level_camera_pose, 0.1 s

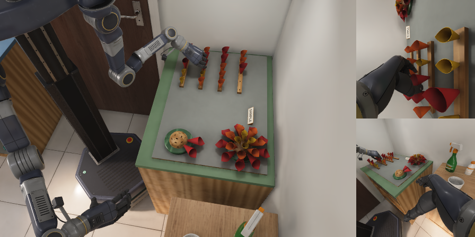R -274 892 289, -4 72 70, 98 -10 16, 96, tips 15 -12 123, 21 106 124, 4 106 125, -13 107 122, -28 104 102. L 79 984 1019, 50 78 38, -58 -2 81, 26, tips 15 -19 124, 15 -75 125, 6 -44 74, -10 -40 66, -21 -39 60. Base. Camera 1066, -4 83 56, 100 5 0
R431723322496572570598490516096t500500500i500500500m500500500r500500500l500500500 L520746505550578538442498581026t500500500i500500500m500500500r500500500l500500500 B500500500

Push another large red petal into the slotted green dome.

R432723322 L522747506550578538442498581026
